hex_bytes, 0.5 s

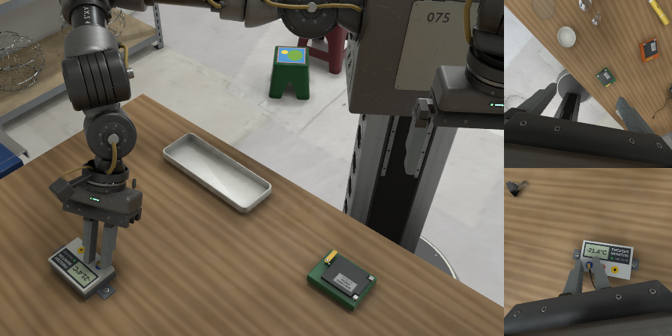R -246 704 511, -16 87 -47, -94 0 33, 19. L 246 437 448, 0 100 0, -100 0 8, 110. Camera 749, 0 70 71, 100 0 0

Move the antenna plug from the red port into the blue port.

85D802434800800800A29800801800800800800000
